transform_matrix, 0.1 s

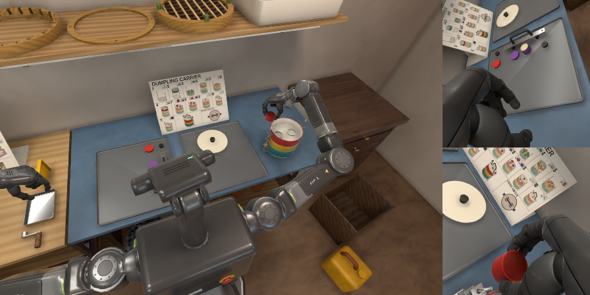R 467 -507 267, 1 1 -100, 87 49 2, 35, tips 15 20 124, 24 70 126, 7 70 125, -10 42 56, -22 41 51. L 368 445 271, 0 0 -100, -34 94 0, 18, tips 15 -23 124, 15 -70 125, 6 -44 74, -10 -40 66, -22 -40 59. Base. Camera -168 30 985, 57 -26 -78, -36 -93 5
right matrix: -0.488 0.873 0.013 0.467 0.873 0.488 0.010 -0.507 0.002 0.016 -1.000 0.267; gripper: 0.035; thumb: 0.015 0.020 0.124; index: 0.024 0.070 0.126; middle: 0.007 0.070 0.125; ring: -0.010 0.042 0.056; little: -0.022 0.041 0.051
left matrix: -0.940 -0.340 0.002 0.368 -0.340 0.940 0.001 0.445 -0.002 0.000 -1.000 0.271; gripper: 0.018; thumb: 0.015 -0.023 0.124; index: 0.015 -0.070 0.125; middle: 0.006 -0.044 0.074; ring: -0.010 -0.040 0.066; little: -0.022 -0.040 0.059
base: 0.000 0.000 0.000

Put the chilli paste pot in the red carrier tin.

right matrix: -0.454 0.891 0.002 0.454 0.891 0.454 0.003 -0.567 0.002 0.003 -1.000 0.255; gripper: 0.020; thumb: 0.016 0.031 0.122; index: 0.023 0.063 0.125; middle: 0.006 0.064 0.124; ring: -0.010 0.041 0.057; little: -0.021 0.041 0.052
left matrix: -0.940 -0.340 0.001 0.368 -0.340 0.940 0.000 0.445 -0.001 -0.001 -1.000 0.272; thumb: 0.015 -0.023 0.125; middle: 0.006 -0.043 0.074; little: -0.021 -0.040 0.059
